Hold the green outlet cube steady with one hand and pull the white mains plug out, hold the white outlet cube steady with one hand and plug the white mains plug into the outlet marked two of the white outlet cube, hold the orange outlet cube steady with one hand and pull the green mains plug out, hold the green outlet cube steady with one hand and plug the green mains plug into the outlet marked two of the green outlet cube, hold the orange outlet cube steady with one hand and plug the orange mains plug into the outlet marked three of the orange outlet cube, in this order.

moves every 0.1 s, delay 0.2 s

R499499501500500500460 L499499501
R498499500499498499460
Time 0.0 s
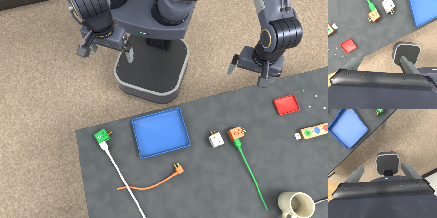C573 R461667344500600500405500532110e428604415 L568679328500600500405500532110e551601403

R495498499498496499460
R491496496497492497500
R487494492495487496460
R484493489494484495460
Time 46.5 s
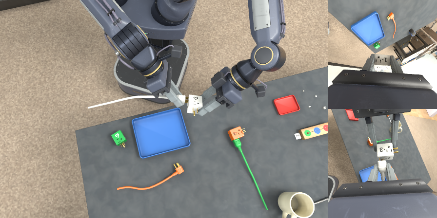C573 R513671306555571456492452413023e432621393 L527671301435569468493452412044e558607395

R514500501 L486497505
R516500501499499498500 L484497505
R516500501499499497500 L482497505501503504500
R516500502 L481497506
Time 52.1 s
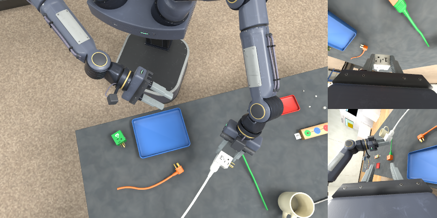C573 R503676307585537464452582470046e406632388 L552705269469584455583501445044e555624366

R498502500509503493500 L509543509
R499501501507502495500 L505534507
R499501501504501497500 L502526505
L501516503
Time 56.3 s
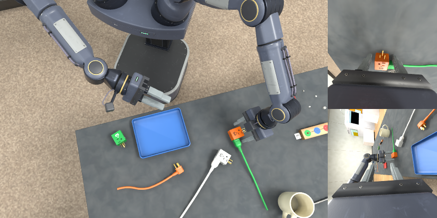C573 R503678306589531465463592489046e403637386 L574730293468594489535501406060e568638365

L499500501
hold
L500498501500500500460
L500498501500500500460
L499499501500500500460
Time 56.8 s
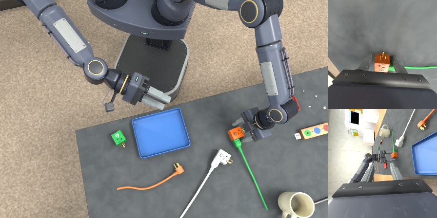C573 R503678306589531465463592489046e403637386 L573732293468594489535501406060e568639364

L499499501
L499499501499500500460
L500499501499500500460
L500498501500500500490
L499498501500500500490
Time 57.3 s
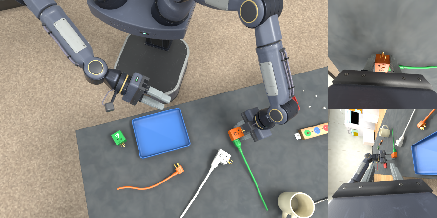C573 R503678306589531465463592489046e403637386 L573732293467594489535501406039e568639364

L499499501500500500490
hold
hold
hold
hold
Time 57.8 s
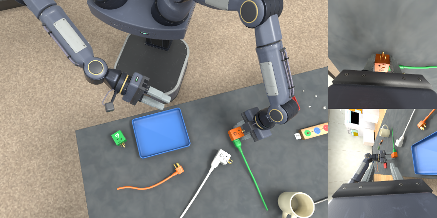C573 R503678306589531465463592489046e403637386 L573732293467594489535501406039e568639364

hold
L500491501
L499480502
L495465502499502500500
L489455504499506501500
L480456506498511503500
L472466509497515505500
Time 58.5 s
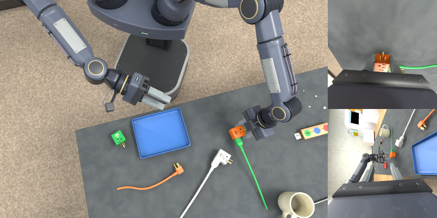C573 R503678306589531465463592489046e403637386 L573725293467594489534501406039e567635366

L467475511497517505500
L465477511496519505500
L465479511496519506500e499492507
L466480510496518506500e500494507
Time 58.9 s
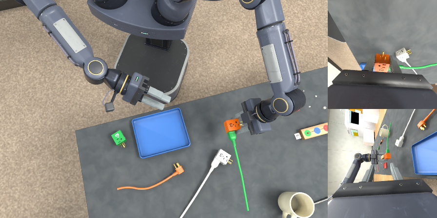C573 R503678306589531465463592489046e403637386 L564712296462592492519499402039e564627371

L467480511495517506500
L466479511494517507500
L466478511494517507500
R500499502 L466479510494517507500
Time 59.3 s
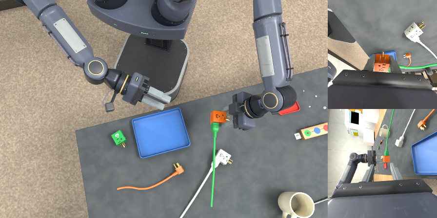C573 R503678306589531466463592489046e404637386 L548703300452588499489493401039e564623374

R505500502 L466480510494516507500
R511501502 L469481510494515507500
R517503500 L473483509494513506500
R518505498 L479486507495510505500
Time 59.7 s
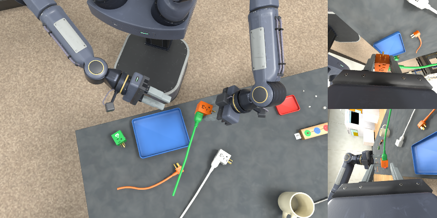C573 R503678307589531465463592489046e404637385 L535694304444583504467482407039e562620376

R515504498 L484490505497507504500
R508502498 L491494504498505502500
R503500500 L495496503499502501500
R501499501
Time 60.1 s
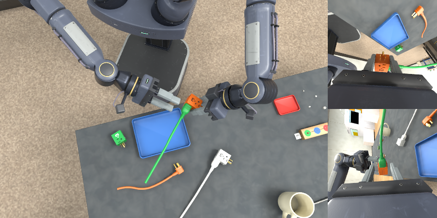C573 R510680305589531466463592489046e409639383 L525689307439579507455473415039e561618378

hold
hold
hold
R499499501
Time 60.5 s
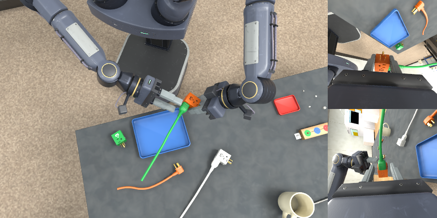C573 R512680305589531466463592489046e410640382 L524688308439579508454472416039e561618378

R500499501
R505501500
R510502499
R514503497
R514504497500501500500
R510503497
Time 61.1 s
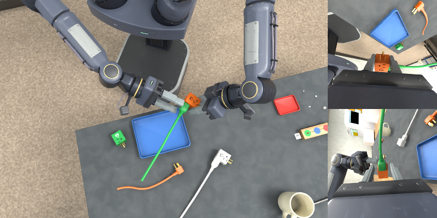C573 R514681304589531466463592489046e412640382 L524688308439579508454472416039e561618378

R506501499
R502500500
hold
hold
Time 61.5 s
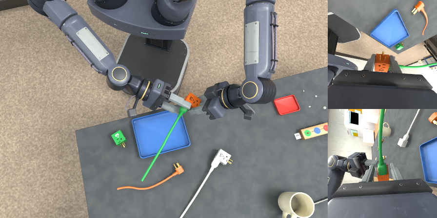C573 R518682303588531465463592489046e417642380 L524688308439579508454472416039e561618378

R499499501500500500460
R499499501500500500460
R500499502500500500460
R500499502500500500460
R500498501500500500471
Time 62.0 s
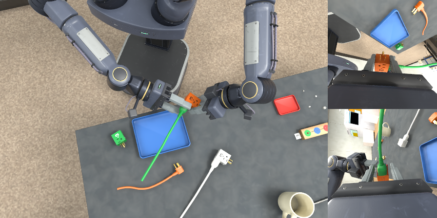C573 R519683302588531465463592489046e417642380 L524688308439579508454472416039e561618378

R499499501
hold
hold
hold
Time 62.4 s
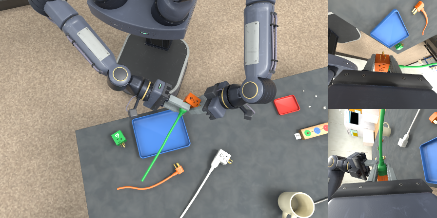C573 R519683302588531465463592490024e417642380 L524688308438578508454472416039e561618378

hold
R498499500 L500499503499501500500
R498498498 L501500504500502500500
R496497496499501500500 L502501506500503499500
R495497494 L503501508
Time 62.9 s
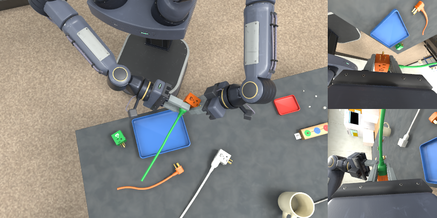C573 R519683303588531465463592490024e417642380 L524688308439578508454472416039e561618378

R493496492 L503502510500504499500
R491495488499503500500 L504502510
R489494485
R487493482 L502502509
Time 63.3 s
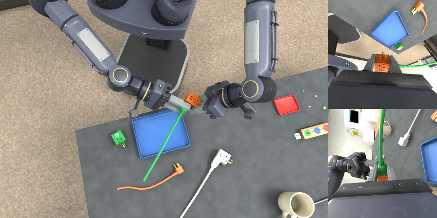C573 R519683303589531467464592489024e417643380 L525688308439579507453471416039e562618379

R485492479 L501502507502504498500
R485492479499503500500 L499500504501502499500
R494496491500499500500 L496497497500498500500
R495495494 L497497497500498501500
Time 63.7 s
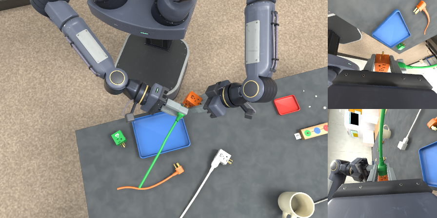C573 R516681297588531464463592490024e418643379 L526689309439579509451472417039e562618378

R496496496 L498498498
R497498497 L499498500500499501500
L499499501500499500500
L499499501
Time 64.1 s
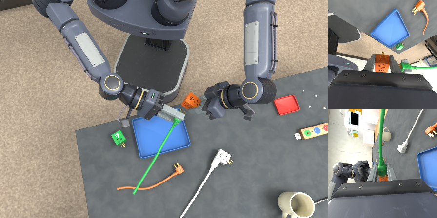C573 R514680294588531465463592489024e420644379 L524688308439578509453472416039e561618378

hold
hold
R493498496 L500500501498502499500
R484498491500501499500 L501502501497505498500
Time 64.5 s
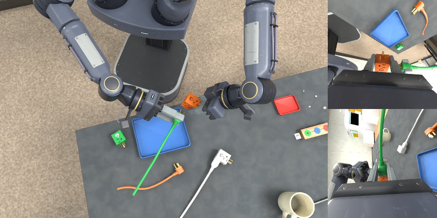C573 R514680293588531465463592489024e420644379 L524688307439578508454472416039e561618378

R467504489501503498500 L501505500495509496500
R454510490501504497500 L502507499493513494500
R446513492500505497500 L502508499491515493500
R444515493500506497500 L503509499491516493500
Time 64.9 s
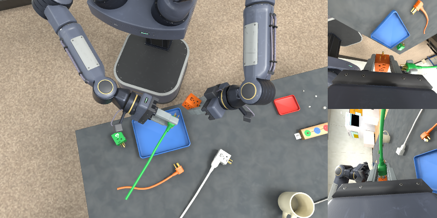C573 R507680290588530463464593491024e417646378 L525690307441581509447470421039e561619377

R443515494501506497500 L503509499492516493500
R444515494501505496500 L503509498492516493500
R444515493501505496500 L503508498493516493500
R443516493501506496500 L504509499493517493500
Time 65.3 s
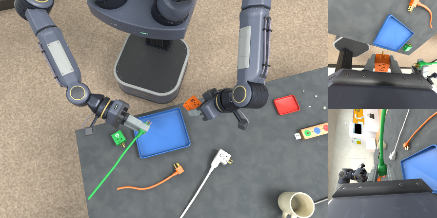C573 R484687287586527456468594494024e401650381 L526694306452587511428468439039e560619375

R444515493500506496500 L504509499494517493500
R444516494500506496500 L503508499494517493500e499506492
R444516494501506497500 L503508499495517493500
R447514494501505497500 L504509499496518493500
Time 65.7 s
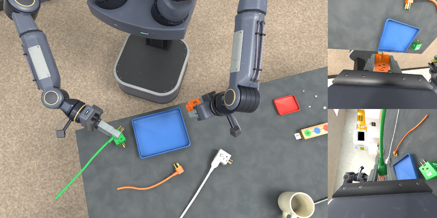C573 R461693283584522450473596498024e388656384 L528698305463592512413470462039e558620373

R454512495500504497500 L504509499496518494500
R464510496500504497500 L503508498496517494500
R475506498500503498500 L503508499497518494500
R484503499500502499500 L504508499498518493500
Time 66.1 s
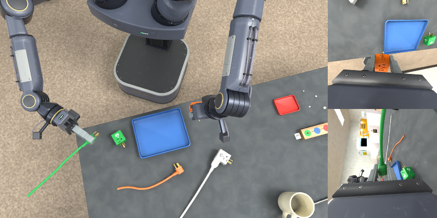C573 R439700281581519444477597501024e380663387 L530702304476596514403478487039e557622370

R493501500 L504508498498518494500
L504507498499518494500
L504508499499518494500
L503508499500519494500
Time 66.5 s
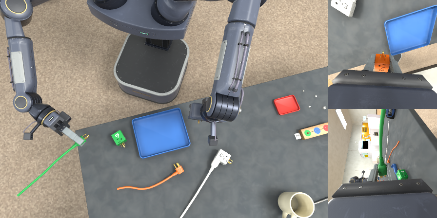C573 R431702280579517442480598501024e378666388 L531706303488598515402486514039e555624367

L504508498500519494500
L504508498501518494500
L504507498501518494500
L504507499502518494500
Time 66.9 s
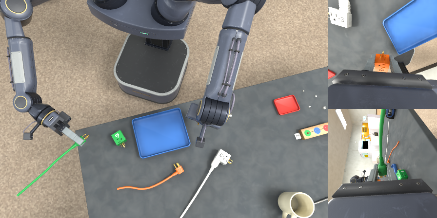C573 R431702280579518441479598502024e378666388 L533710301501599516408494540039e553626364

L504508499503518494500
L503508498503518494500
L503509498503518494500
L503512498504518495500
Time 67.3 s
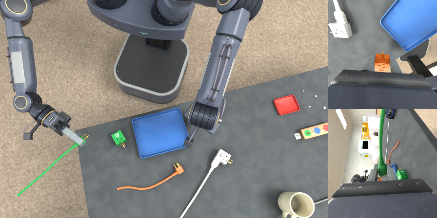C573 R431702280579518441479598501024e378666388 L535713300514598517422500562039e550629360

L503523499503514496500e498516488
L503532500502509497500
L501531501501505498500
L500525501
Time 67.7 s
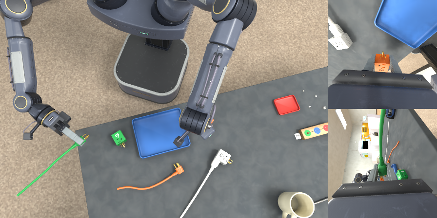C573 R431702280579518441479598501024e378666388 L536718299524595518438501578039e548633356

L499517501
L500511501
L500505501
L500501501500500500521
